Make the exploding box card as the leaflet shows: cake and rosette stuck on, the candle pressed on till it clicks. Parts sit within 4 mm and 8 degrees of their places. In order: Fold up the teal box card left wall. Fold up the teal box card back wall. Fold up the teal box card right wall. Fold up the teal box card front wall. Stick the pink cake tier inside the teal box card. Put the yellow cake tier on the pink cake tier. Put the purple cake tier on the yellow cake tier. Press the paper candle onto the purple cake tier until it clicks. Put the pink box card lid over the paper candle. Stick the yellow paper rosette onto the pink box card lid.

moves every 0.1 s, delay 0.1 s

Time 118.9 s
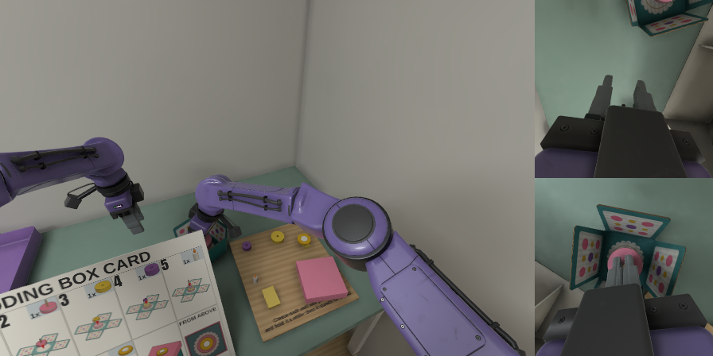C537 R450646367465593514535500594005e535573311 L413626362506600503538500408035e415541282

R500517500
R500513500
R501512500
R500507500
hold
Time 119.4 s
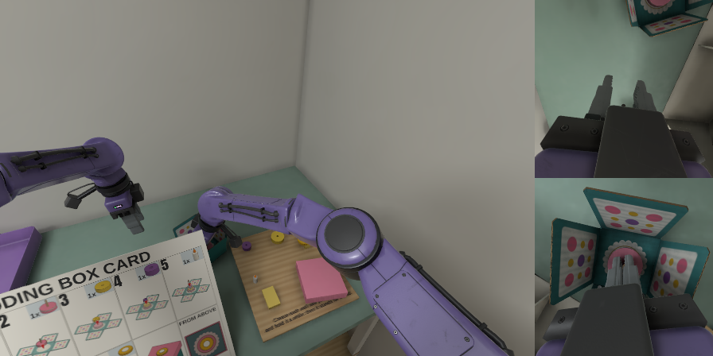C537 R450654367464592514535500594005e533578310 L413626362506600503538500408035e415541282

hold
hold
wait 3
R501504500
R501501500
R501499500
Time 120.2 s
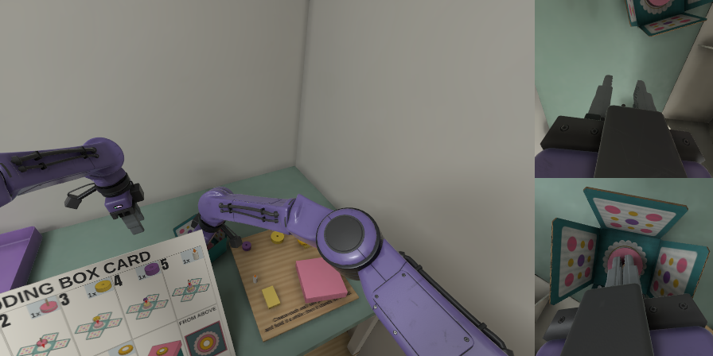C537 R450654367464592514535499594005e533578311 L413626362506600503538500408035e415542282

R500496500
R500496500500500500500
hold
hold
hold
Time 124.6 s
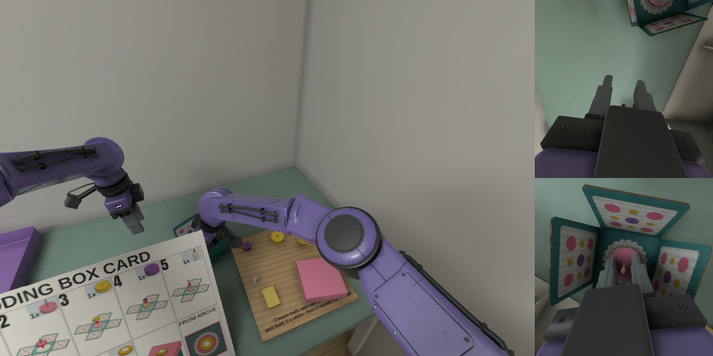C537 R450654367465592514535499594024e533577310 L413626362506600503538500408035e415541282

R500474500
R500462500
R500451499
R500448499
R500455500
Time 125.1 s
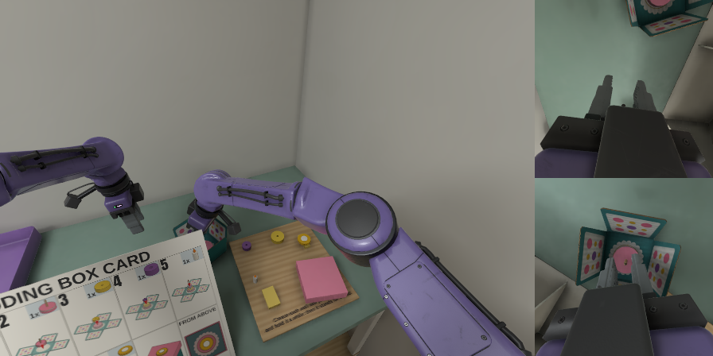C537 R450638367465592514535499593024e536570311 L413626362506600503538500408035e415541282

R500467500
R500482500
hold
R500499500
hold
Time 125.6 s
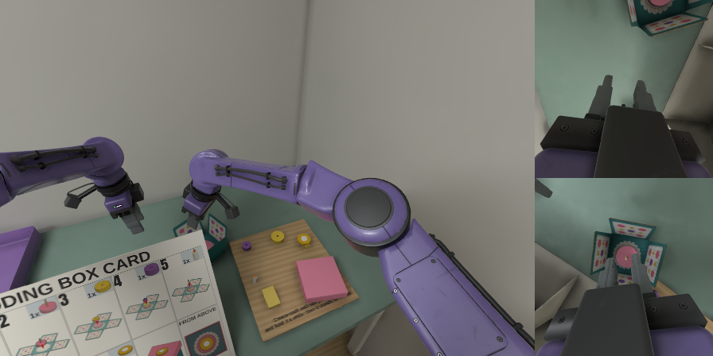C537 R450627367465592514535499593024e537563310 L413626362506600503538500408035e415541282

hold
R514502502500504500536
R529504506500508500500e528492507
R549506510500512500500e543484507
R560507512499515500500e548482504
R568508513499517500500e549481501
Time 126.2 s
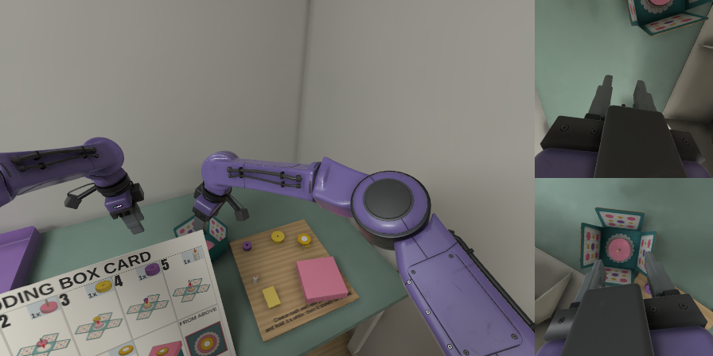C537 R460629369466592517543499590060e545560311 L413626362506600503538500408035e415541282

R569509513499518500500e547483498
R570509513499518500500e544485495
R569511514499518499500e540488493
R565518513499519499500e532493494
R556526512500519499500e521497496
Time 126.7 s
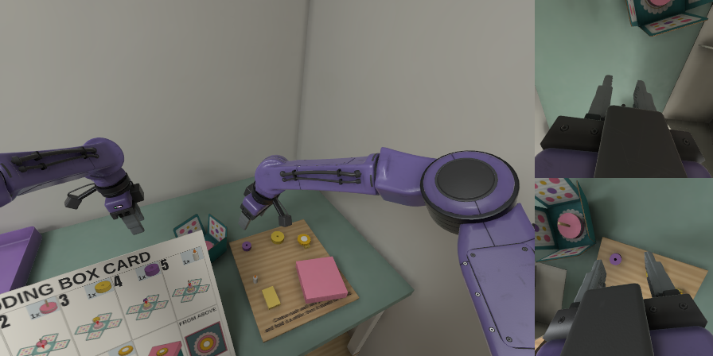C537 R491633375472592525567500574060e567552310 L413626362506600503538500408035e415542282

R538531508500516499500e508502500
R519529504500512499500
R506519501
R501509500
R500502500500501500500
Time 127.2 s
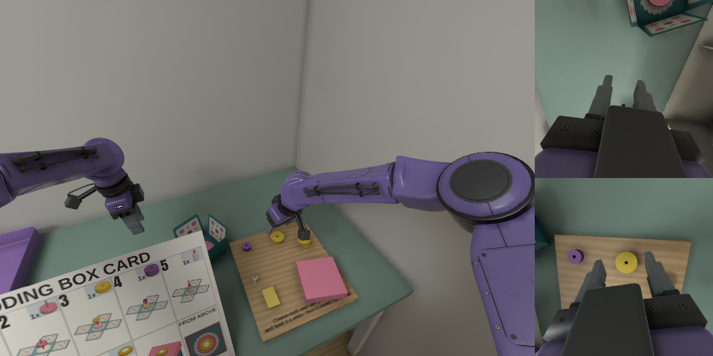C537 R507645378479593531582500557060e571553310 L413626362506600503538500408035e415542282

hold
hold
R501508500
R501516500
R501521499
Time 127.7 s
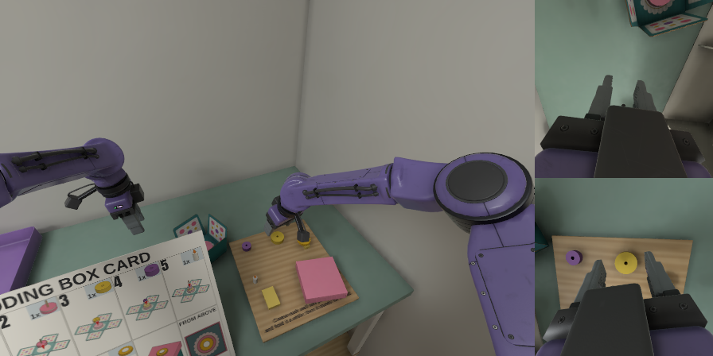C537 R507647379479593531583500556060e570554311 L413626362506600503538500408035e415542282

R500520500
R500518500
R500516500
R500511499
hold
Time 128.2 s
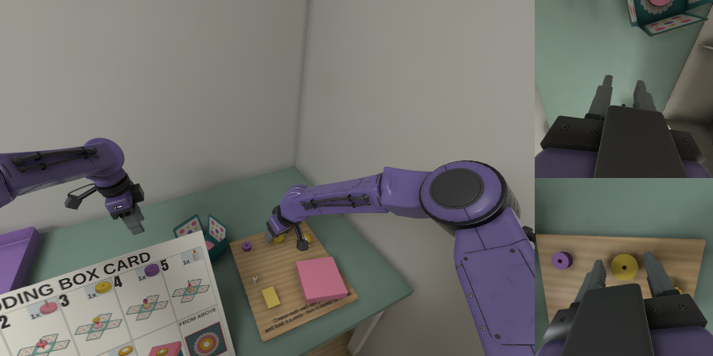C537 R507656378479593531582500557060e568558312 L413626362506600503538500408035e415542282

hold
hold
R500499500500500500472
hold
hold
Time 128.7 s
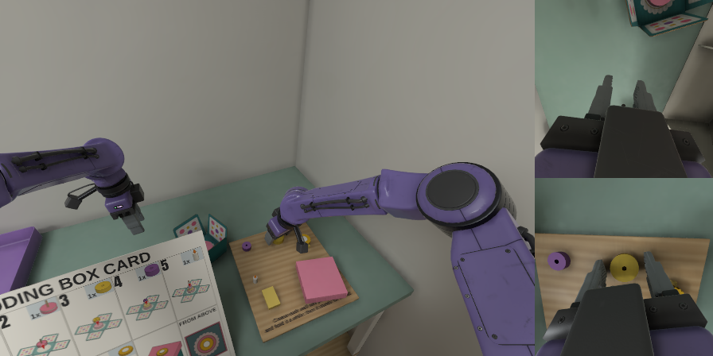C537 R507656378479593531582500557043e568558312 L413626362506600503538500408035e415542282

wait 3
R500500500500500500490
hold
R500498500
R500486500
R500470499500499500500e510488495
R499451499500493500500e518484492
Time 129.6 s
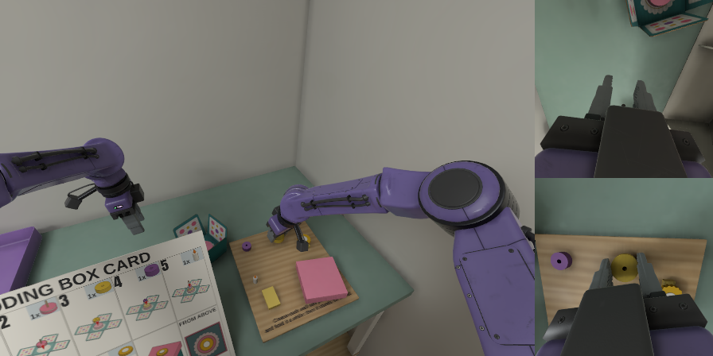C537 R507652378479593531582500557039e569555311 L413626362506600503538500408035e415542282

R494441498500487500500e520485491
R476445495499481500500e507491495
R455458491499477500500e489499501
R438476488500477499500e471507507
R429490486500479500500
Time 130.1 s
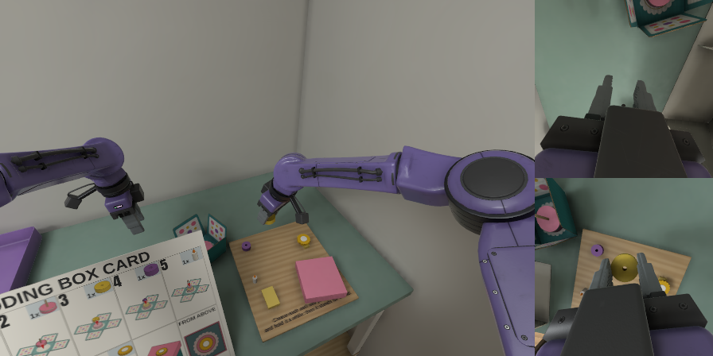C537 R497631376472593524565500576039e572551310 L413626362506600503538500408035e415542282

R426498486500481500500
R426500485500481501500
R428500485501480501500
R431502486501480501500
R444505488501484501500
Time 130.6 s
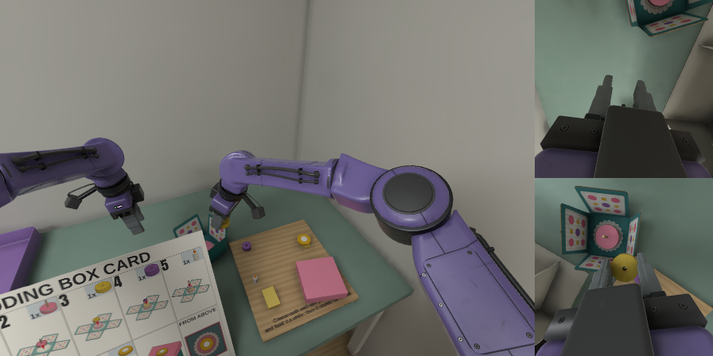C537 R463630369466593514538500593039e550559312 L413626362506600503538500408035e415542282

R460508492500489501500
R479506496
hold
R499500500501499500500
hold
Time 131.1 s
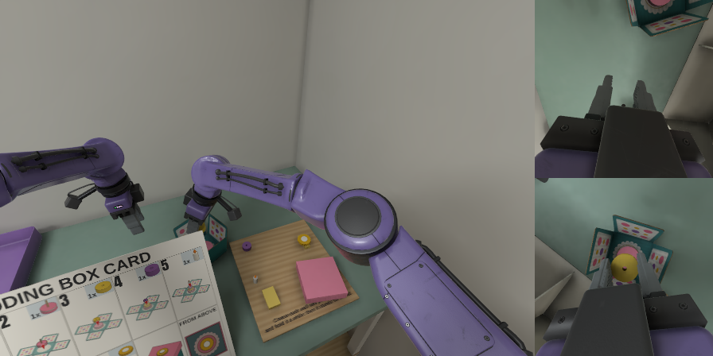C537 R450632366464593509525500597039e534568310 L413626362506600503538500408035e415542282

hold
R500510501e500510502
R501520501
R502528501
R502528502
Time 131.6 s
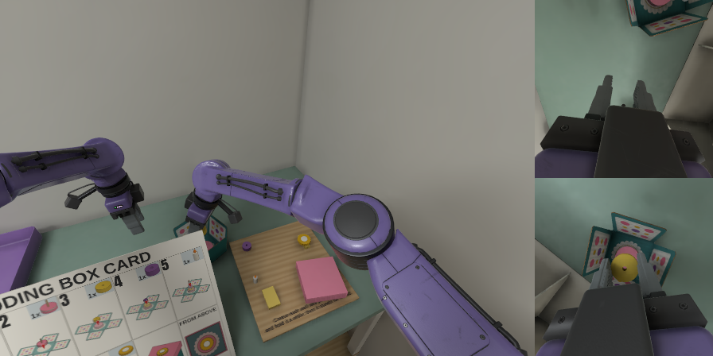C537 R450636367464593509525500597039e534570310 L413626362506600503538500408035e415542282

R501523501
R500516500
R500511500
R500509500
R500506500
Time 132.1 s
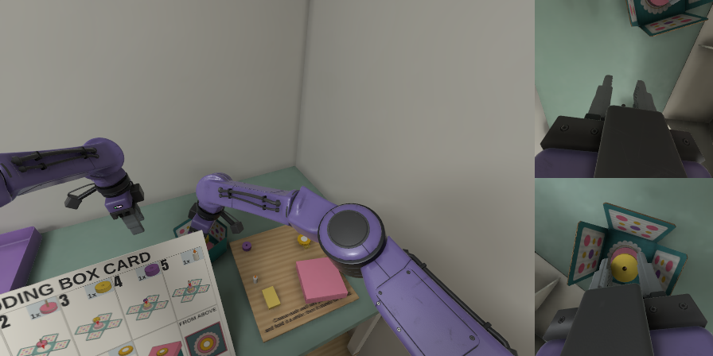C537 R450645367464593509525500597039e533575310 L413626362506600503538500408035e415542282

hold
hold
hold
R501505499
R501510500
R500514500
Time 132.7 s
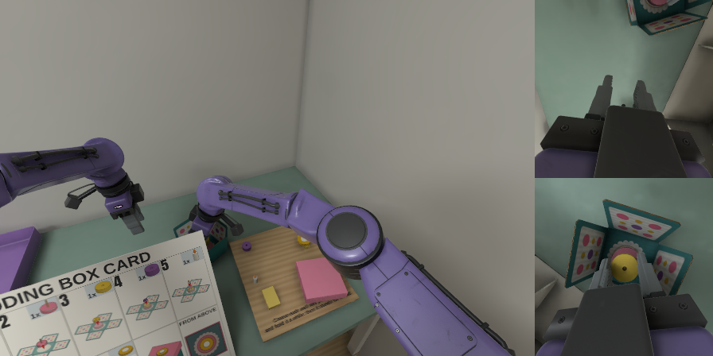C537 R450648367464593509525500597039e533577310 L413626362506600503538500408035e415542282

R500514500
R500514499
R500512500
R500508500
hold
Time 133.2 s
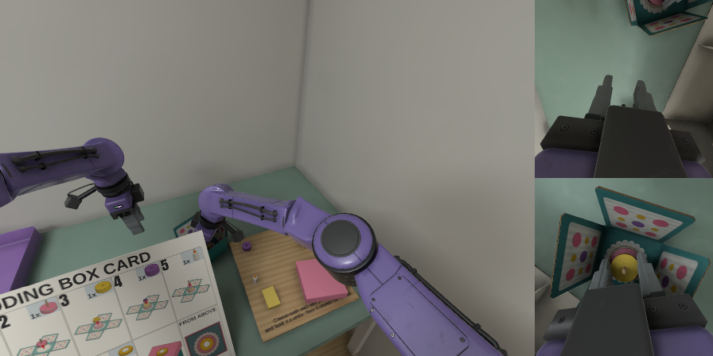C537 R450654367464593509525500597039e531581309 L413626362506600503538500408035e415542282

hold
R500501500500500500513
hold
hold
hold
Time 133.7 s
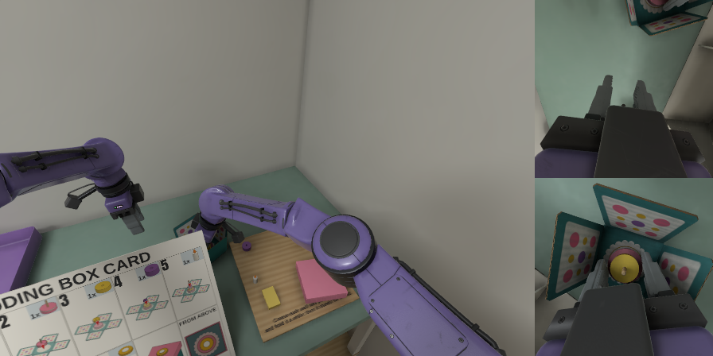C537 R450654367464593510525500597052e532581310 L413626362506600503538500408035e415542282

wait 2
R500498500
R500491500
R501480500
R501463500
R503450500500501500500
R516451500500505500500e525466506
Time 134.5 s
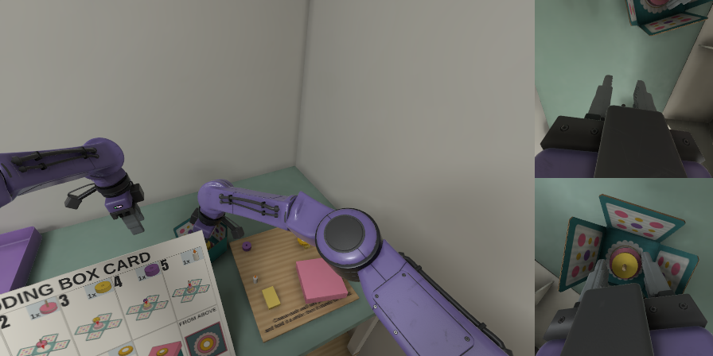C537 R450645367464593510525499597052e534573310 L413626362506600503538500408035e415542282

R534462502499510500500e539464507
R553481504499516500500e551464506
R564497505499521499500e553467502
R565514504499523499500
R557524503499524499500
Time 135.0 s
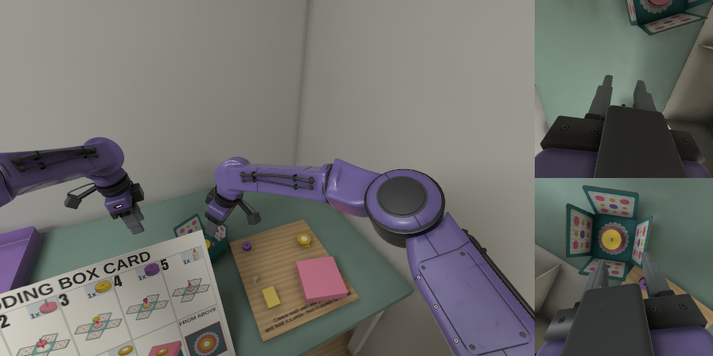C537 R467633369467593516542499591052e551560312 L413626362506600503538500408035e415542282

R538531502499520500500
R519530502499515500500
R506520501
R501509500500503499500
hold
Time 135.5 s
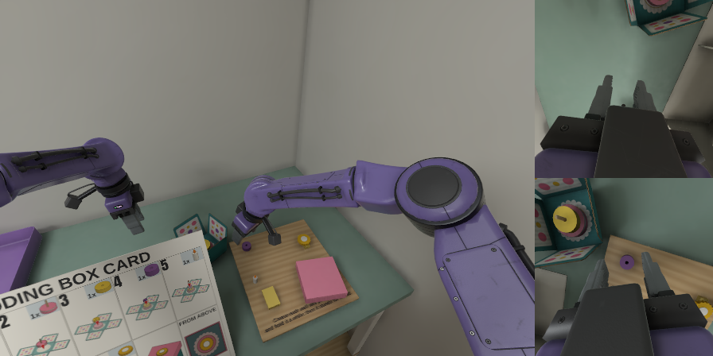C537 R483645370472593524566500575052e558556312 L413626362506600503538500408035e415542282

hold
hold
R501509500
R501518501
R502523501
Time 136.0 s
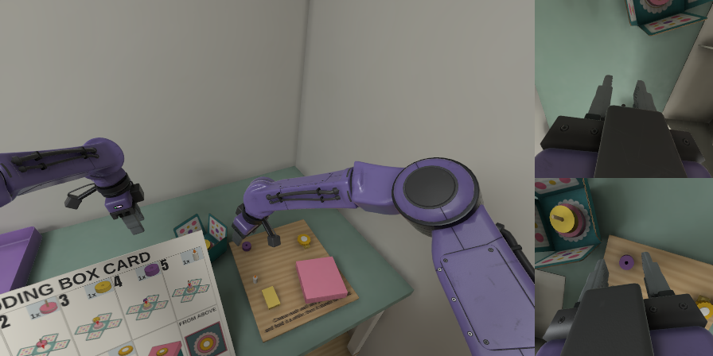C537 R483647370473593524566500575052e557557312 L413626362506600503538500408035e415542282

R501521500
R501518500
R500516499e500512503
R500510500e500508502
hold
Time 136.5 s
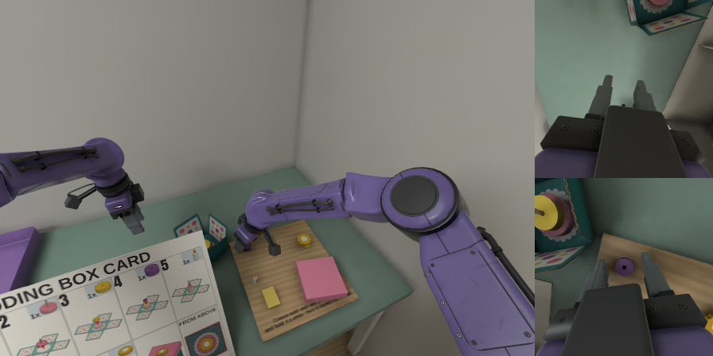C537 R483656370473593524566500575052e556562314 L413626362506600503538500408035e415542282

hold
hold
R500500499500500500466
hold
R500500500
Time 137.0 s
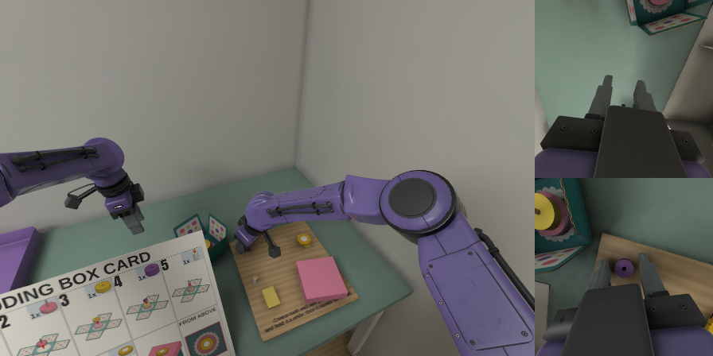C537 R483657370473593524566500575029e556562314 L413626362506600503538500408035e415542282

hold
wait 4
R500498500
R500488500
R500475500
R500459499500495500500
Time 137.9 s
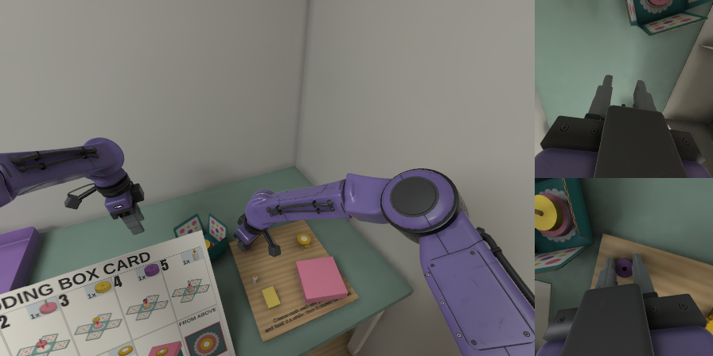C537 R483654370473593524566500575026e556561313 L413626362506600503538500408035e415542282

R498449499500490500500
R488445498500484500500e511490497
R475450497499481500500
R458467496499480500500
R444485496500481500500
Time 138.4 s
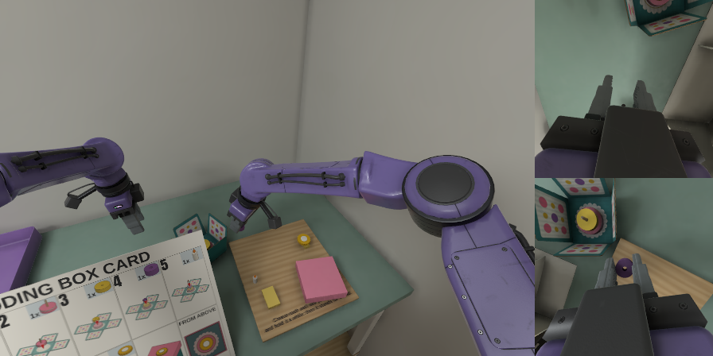C537 R477632369469593518550500587026e559555312 L413626362506600503538500408035e415542282

R437497496500482500500
R439501496501483500500
R453506496501487501500
R468509497501490501500
R484507499
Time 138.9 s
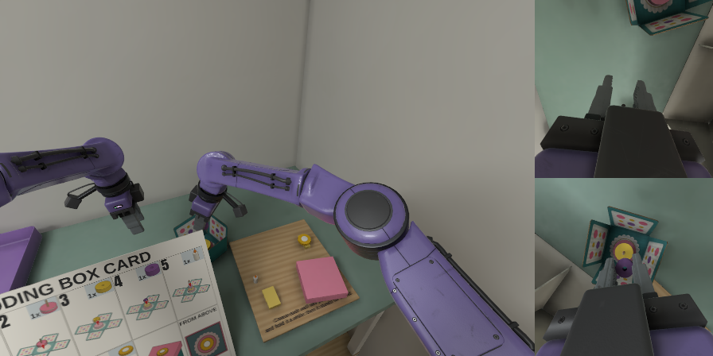C537 R453631367466593509525500597026e538565311 L413626362506600503538500408035e415541282

hold
hold
hold
hold
R501510500
R502520500
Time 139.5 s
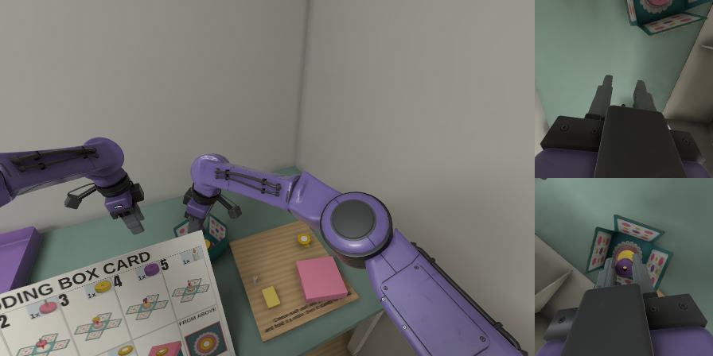C537 R450632367465593508522500598026e533569309 L413626362506600503538500408035e415541282

R502528500
R502527501e501517502
R501522500
R500516500
R500511500
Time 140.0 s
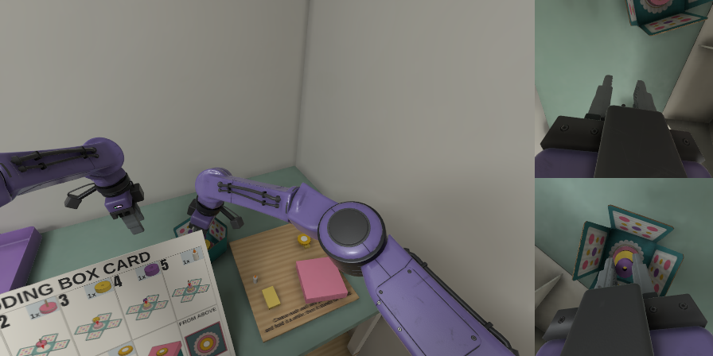C537 R450643367465593508522500598026e533575310 L413626362506600503538500408035e415541282

R500510500
hold
hold
hold
hold
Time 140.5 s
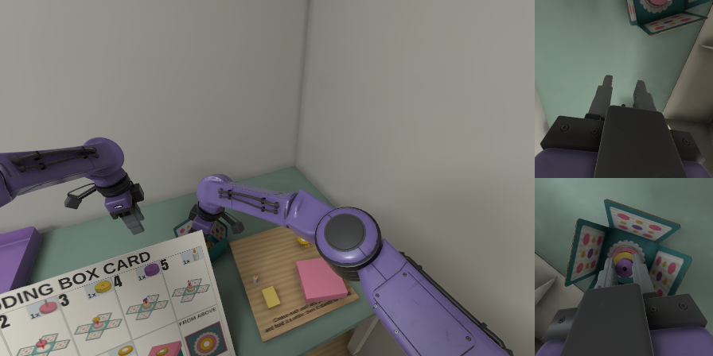C537 R450647367465593508522500598026e532577310 L413626362506600503538500408035e415541282

R500504500
R500509500
R500512500
R500511500
hold
hold
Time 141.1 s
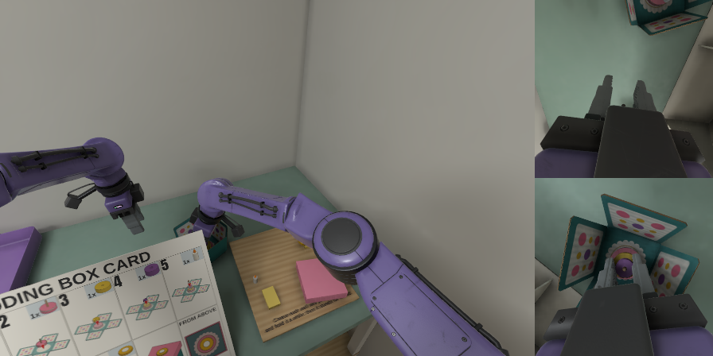C537 R450651367465593508522500598026e531580309 L413626362506600503538500408035e415541282

hold
R501501500500500500511
hold
hold
hold
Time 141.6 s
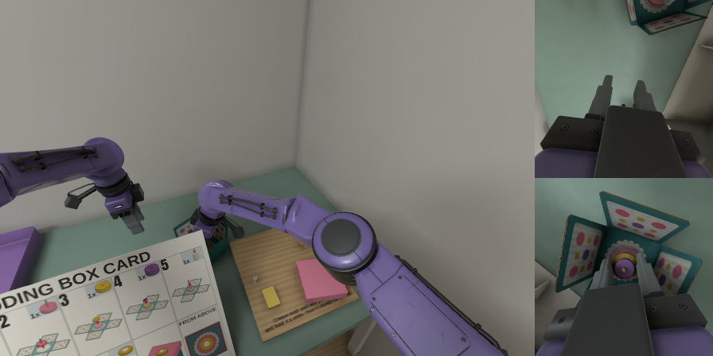C537 R450651367465593508522500598037e532580310 L413626362506600503538500408035e415541282

R500498499
R500491499
R500480500
R500463500
R503452498
R518458488500498500500
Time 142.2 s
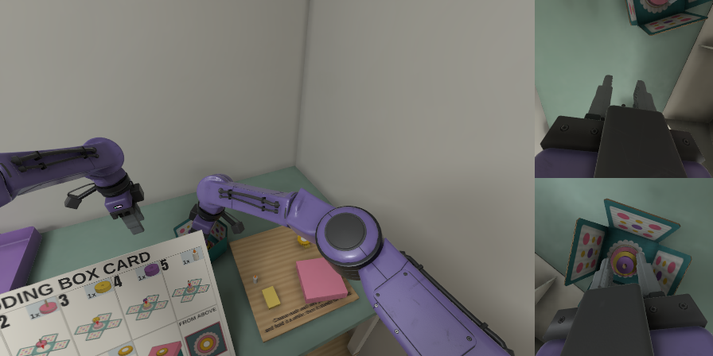C537 R450642367465593508522500597037e534572310 L413626362506600503538500408035e415541282

R536473477500497499500e553461509
R551489467499496499500e567464507
R557498462499495499500e568471502
R559503460499495499500
R559507460499495499500
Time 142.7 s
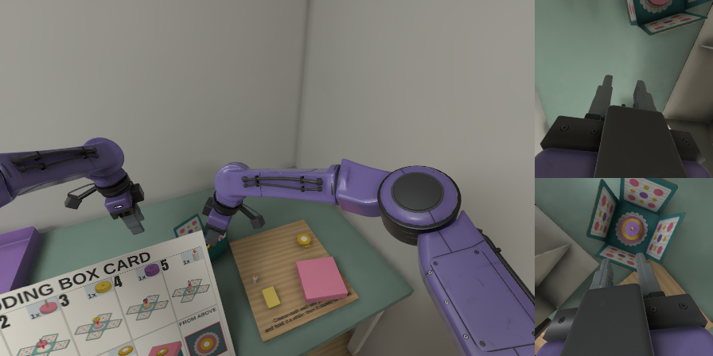C537 R466633357465593508518499598037e555559312 L413626362506600503538500408035e415542282

R555514463498494499500
R548522468498494499500
R533528478499495499500e527507496
R517529488499497499500e511512501
R506521495e502511503
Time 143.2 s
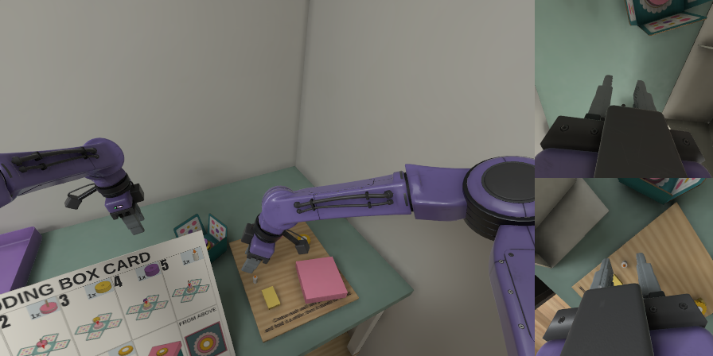C537 R489640342465594504510499599037e578554309 L413626362506600503538500408035e415542282

R501510499499499499500
hold
hold
hold
R501509500
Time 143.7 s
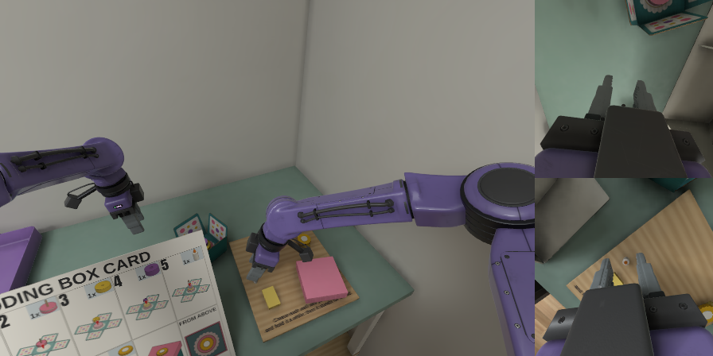C537 R491645341466594503508500600037e579556310 L413626362506600503538500408035e415541282

R502518501
R502522501
R501520501
R501518499
R501516499
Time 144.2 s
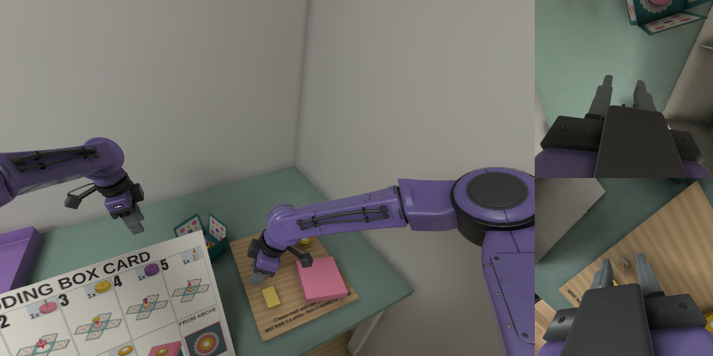C537 R491652341466594503508500600037e577560311 L413626362506600503538500408035e415541282

R500511499
R500505500
hold
hold
hold
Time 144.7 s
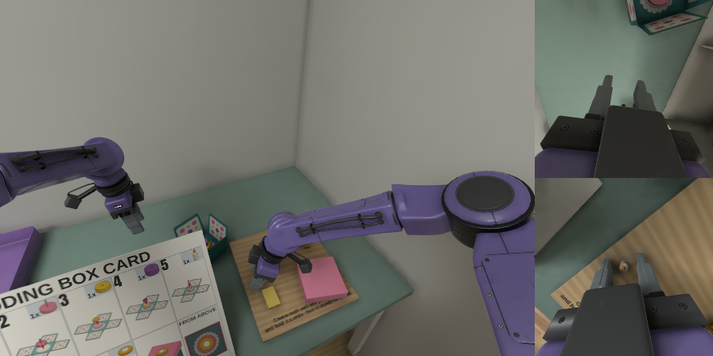C537 R492656341466594503508500600037e577561312 L413626362506600503538500408035e415541282

R500499500500500500468
hold
hold
R500500500
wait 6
R500493500
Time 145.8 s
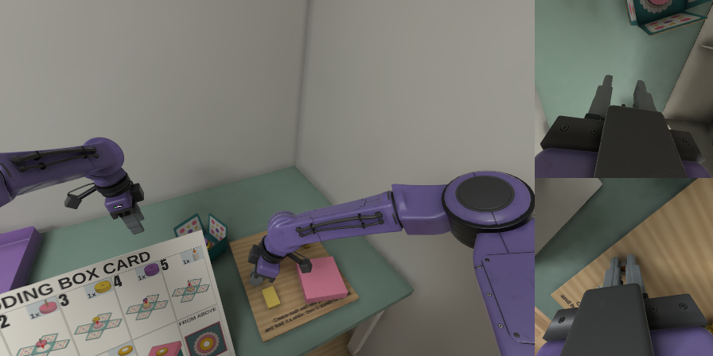C537 R492656341466594503508500600011e577561312 L413626362506600503538500408035e415541282

R500481500e506493497
R501465500500502500500e509484493
R501452500500505500500e510475489
R493447504500508500500e501473490
R480449512500510500500e486476494
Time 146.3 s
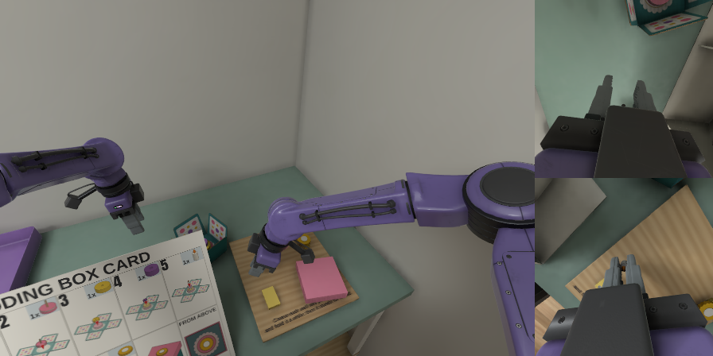C537 R491640342466594505514500599011e580553308 L413626362506600503538500408035e415542282

R465461522500511499500e468485501
R453478530500511500500
R446492535500511500500
R443499536500511501500
R444501536501511501500
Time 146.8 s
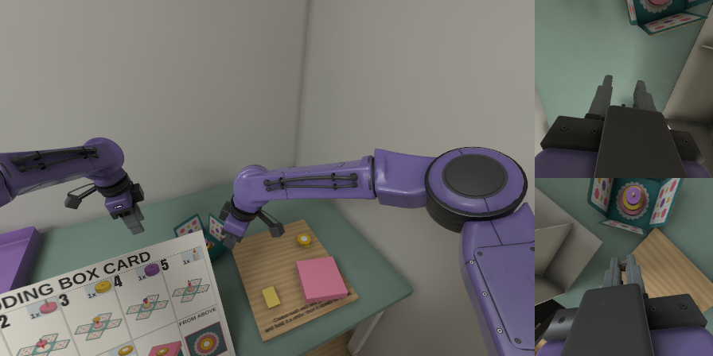C537 R471630355468594510531501595011e558552310 L413626362506600503538500408035e415541282

R445501535502511501500
R453503530502509501500
R464506522501507500500
R478507514501504500500
R490504507
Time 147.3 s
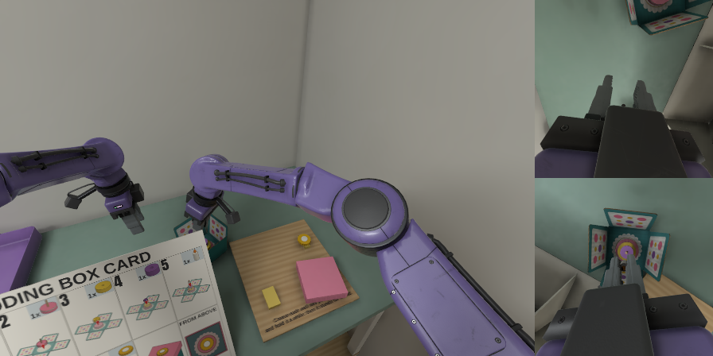C537 R451631367470594514543501590011e533565309 L413626362506600503538500408035e415541282

hold
hold
hold
hold
R501513501
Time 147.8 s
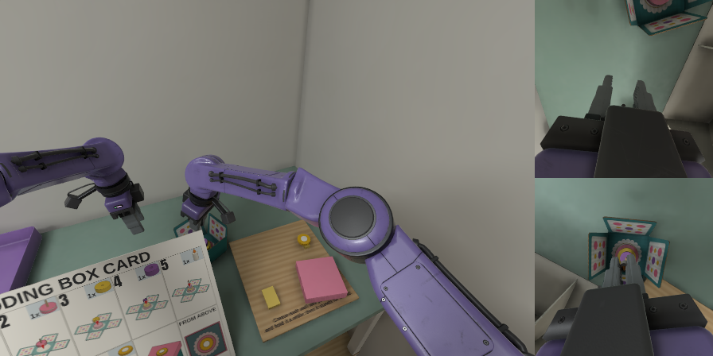C537 R450632367470594515543500590011e532565308 L413626362506600503538500408035e415541282

R502524501
R502531500e501517503
R502529500
R501524500
R501519500
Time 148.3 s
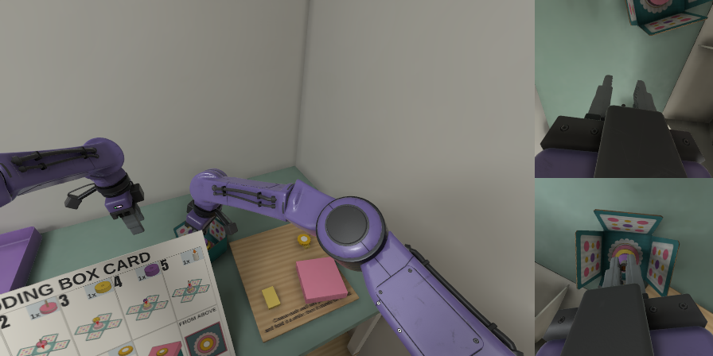C537 R451643368470594515543500590011e532571309 L413626362506600503538500408035e415542282

R500515500
R500513500
R500514500500500500500
hold
hold
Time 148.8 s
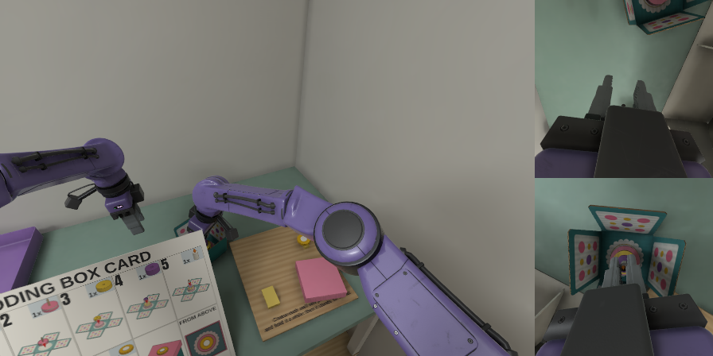C537 R451647368469594515543499590011e531574310 L413626362506600503538501408035e415542283

hold
hold
hold
hold
R501500501
R501496501
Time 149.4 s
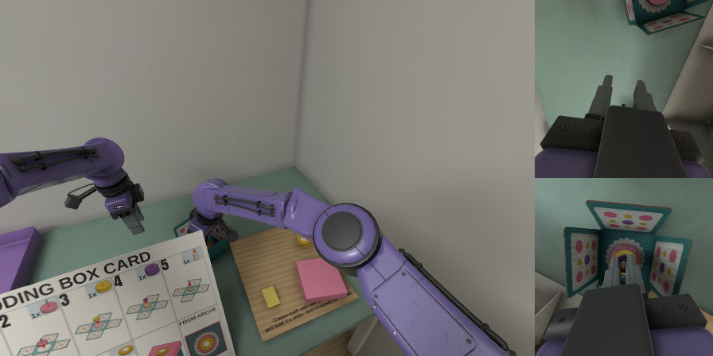C537 R451648368469594515543500590011e531574310 L413626362506600503538500408035e415542282

hold
R500496500
hold
hold
hold
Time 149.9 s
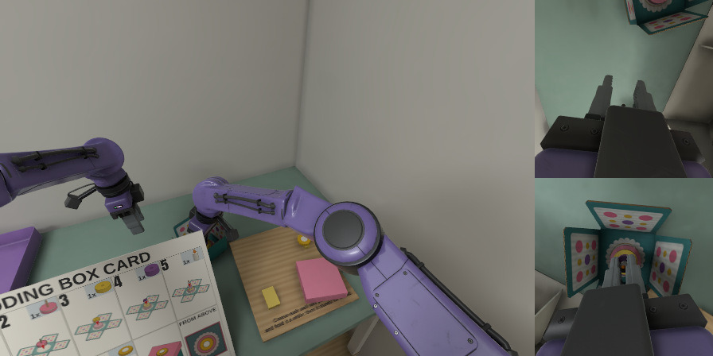C537 R451647368469594515543500590011e532573309 L413626362506600503538500408035e415542282

R500503500
R500505500
R500505500
hold
hold
